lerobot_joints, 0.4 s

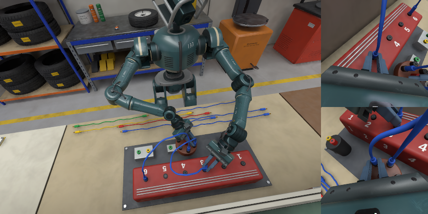R joints 76 33 -97 101 -133 39 41, 535 -7 106, 51 51 -70, 71 -71 0, 18. L joints 72 15 -75 50 -83 47 -39, 676 15 126, 36 -62 -70, -87 -49 0, 14. Torso joints 409. Base. Camera 870 -173 832, -65 2 -76, 13 99 -8
{"right_j1.pos": 76.3, "right_j2.pos": 32.9, "right_j3.pos": -97.1, "right_j4.pos": 100.9, "right_j5.pos": -133.2, "right_j6.pos": 38.9, "right_j7.pos": 41.3, "right_grip.pos": 17, "left_j1.pos": 72.2, "left_j2.pos": 15.3, "left_j3.pos": -75.3, "left_j4.pos": 50.0, "left_j5.pos": -82.6, "left_j6.pos": 47.0, "left_j7.pos": -38.9, "left_grip.pos": 13, "t1.pos": 409.4, "forward.pos": 0.0, "left.pos": 0.0, "turn_left.pos": 0.0}

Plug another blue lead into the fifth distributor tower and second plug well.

{"right_j1.pos": 77.0, "right_j2.pos": 32.8, "right_j3.pos": -97.2, "right_j4.pos": 100.9, "right_j5.pos": -131.5, "right_j6.pos": 39.4, "right_j7.pos": 40.5, "right_grip.pos": 26, "left_j1.pos": 72.4, "left_j2.pos": 15.6, "left_j3.pos": -75.8, "left_j4.pos": 50.7, "left_j5.pos": -83.1, "left_j6.pos": 47.3, "left_j7.pos": -37.9, "left_grip.pos": 26, "t1.pos": 410.1, "forward.pos": 0.0, "left.pos": 0.0, "turn_left.pos": 0.0}
